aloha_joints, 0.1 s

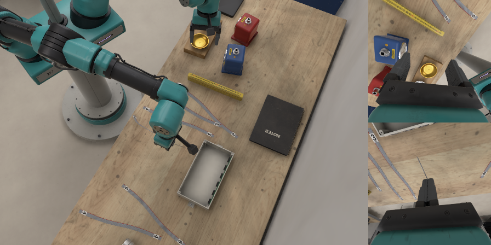R joints -23 67 46 -19 77 6, 790 13 114, -1 0 -100, 40 -92 0, 0. L joints 3 19 107 -8 41 -45, 575 348 172, 22 -23 -95, -71 -70 1, 80. Camera 1109 -176 1144, -30 24 -92, 63 78 0
[0.061, 0.330, 1.871, -0.147, 0.720, -0.792, 0.85, -0.410, 1.162, 0.798, -0.328, 1.350, 0.102, 0.00]

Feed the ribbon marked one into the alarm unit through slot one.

[0.061, 0.331, 1.870, -0.146, 0.721, -0.793, 0.85, -0.388, 1.251, 0.740, -0.327, 1.309, 0.091, 0.00]
